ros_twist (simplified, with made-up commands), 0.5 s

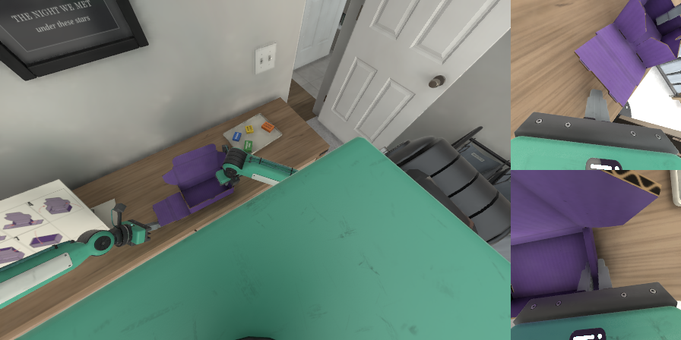R 473 -122 25, 21 16 -96, 1 -99 -17, 9. L 454 191 20, 13 -61 -78, -76 -57 32, 0. Base. Camera 109 -34 767, 41 -26 -87, -53 -85 0

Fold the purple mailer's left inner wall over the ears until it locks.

right_twist: {linear: {x: -0.001, y: 0.009, z: -0.008}, angular: {x: -0.32, y: -0.01, z: 0.00}}
right_gripper: {position: 0.000}
left_twist: {linear: {x: 0.002, y: -0.092, z: 0.055}, angular: {x: -0.09, y: 0.34, z: 0.55}}
left_gripper: {position: 0.000}
cmd_vel: {linear: {x: 0.000, y: 0.000}, angular: {z: 0.000}}
